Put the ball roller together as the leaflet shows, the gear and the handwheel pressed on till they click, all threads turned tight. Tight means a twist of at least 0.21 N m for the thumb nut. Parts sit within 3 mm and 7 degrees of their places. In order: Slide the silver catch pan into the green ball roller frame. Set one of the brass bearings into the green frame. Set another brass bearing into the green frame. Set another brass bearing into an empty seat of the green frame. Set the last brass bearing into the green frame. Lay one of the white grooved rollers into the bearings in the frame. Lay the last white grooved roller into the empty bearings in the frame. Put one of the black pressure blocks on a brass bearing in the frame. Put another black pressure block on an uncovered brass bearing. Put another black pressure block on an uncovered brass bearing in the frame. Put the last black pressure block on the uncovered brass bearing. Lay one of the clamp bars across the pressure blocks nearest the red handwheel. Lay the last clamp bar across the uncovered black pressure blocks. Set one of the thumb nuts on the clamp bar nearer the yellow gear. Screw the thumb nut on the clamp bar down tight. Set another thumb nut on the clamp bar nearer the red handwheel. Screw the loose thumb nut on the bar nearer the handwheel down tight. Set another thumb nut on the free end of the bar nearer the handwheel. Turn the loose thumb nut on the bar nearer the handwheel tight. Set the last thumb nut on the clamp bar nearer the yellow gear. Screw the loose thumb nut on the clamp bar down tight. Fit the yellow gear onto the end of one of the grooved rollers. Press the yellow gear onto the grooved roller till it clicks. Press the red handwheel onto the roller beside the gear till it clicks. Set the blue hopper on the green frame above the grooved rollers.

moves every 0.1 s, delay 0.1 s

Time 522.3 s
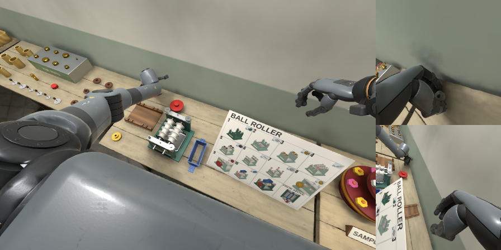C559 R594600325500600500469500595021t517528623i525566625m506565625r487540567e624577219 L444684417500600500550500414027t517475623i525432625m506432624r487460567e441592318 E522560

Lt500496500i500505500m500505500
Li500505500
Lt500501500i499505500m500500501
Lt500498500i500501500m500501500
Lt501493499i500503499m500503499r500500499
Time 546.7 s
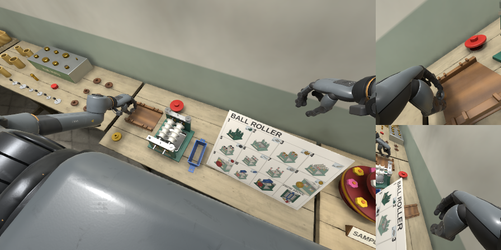C559 R594601325500600500469500595021t517528623i525566625m506565625r487540567e624577219 L423677374510599504465507407012t516474623i525435625m506456566r487458558e390575285 E522560

hold
hold
hold
L500499500e501503499
Le501505497
hold
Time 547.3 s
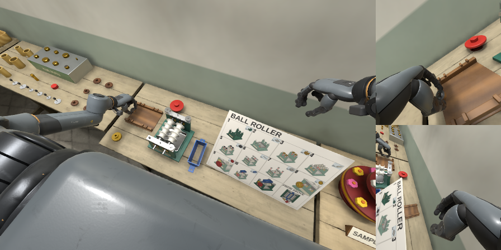C559 R594601325500600500469500595021t517528623i525566625m506565625r487540567e624577219 L423677374509600504465507407012t516474623i525435625m506456566r487458558e390576284 E522560

L503498495503501503500
L506495489507503506500
L508492484511504509500
L511490480513505511500
L510490478513505512500e494504472
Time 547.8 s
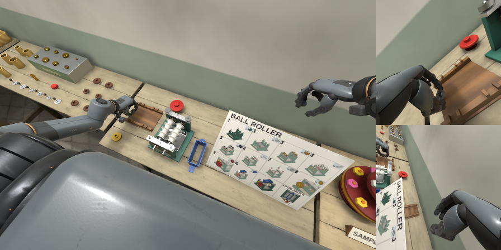C559 R594601325500600500469500595021t517528623i525566625m506565625r487540567e624577219 L426674368497598518458515410012t516474623i525435625m506456566r487458558e387578274 E522560

L508492477513505512500e496506470
L506494476514505511500e500513464
L503497474514505511500
L500499472514505511500
L498501471514505512500e510515455
